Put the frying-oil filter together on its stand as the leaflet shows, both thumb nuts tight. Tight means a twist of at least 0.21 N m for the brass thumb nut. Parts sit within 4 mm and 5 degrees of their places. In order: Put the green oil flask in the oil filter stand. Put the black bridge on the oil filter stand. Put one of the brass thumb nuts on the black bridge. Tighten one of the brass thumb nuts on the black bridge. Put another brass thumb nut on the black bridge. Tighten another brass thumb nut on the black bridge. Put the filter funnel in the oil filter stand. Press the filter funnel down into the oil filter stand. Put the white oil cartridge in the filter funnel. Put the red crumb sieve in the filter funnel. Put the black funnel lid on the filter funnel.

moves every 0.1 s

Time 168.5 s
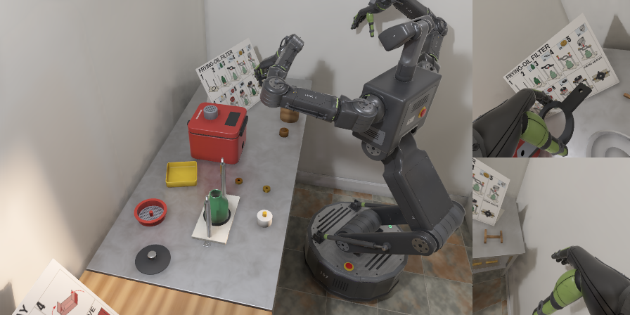C540 R646676693500600500444500583096t515488623i521606624m504606625r487607622l472604602e724669680 L533710632500600500590500457084t515503625i524405626m507404625r490458556l478459551e533677549

L476493451
L476493452500500500500
L475494452
L475494452
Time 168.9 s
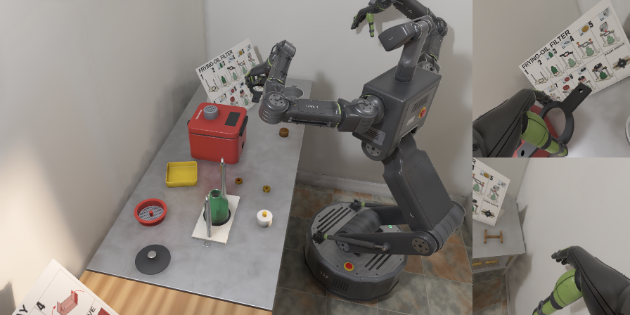C540 R646676693500600500444500583096t515488623i521606624m504606625r487607622l472604602e723669680 L523708611500600501590500457084t515503625i524405626m507404625r490458556l478459551e533680527

L475494452
L476493452e511505455
L476493452e514504455
L476493452t501467501r500499500
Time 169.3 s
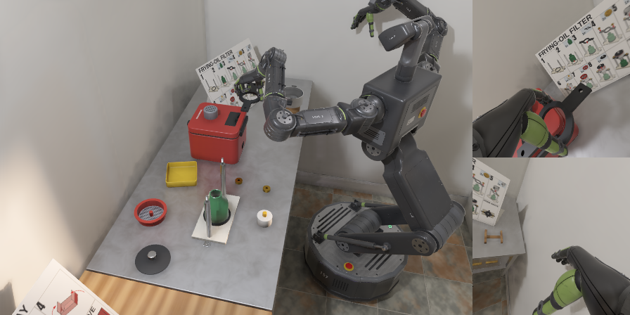C540 R646675692500600500444500583096t515488623i521606624m504606625r487607622l472604602e723669680 L512705589500600501590500456084t515503625i524405626m507404625r490458556l478459551e538683506

L476494452
L476493452
L476493452499500501500
L476493453
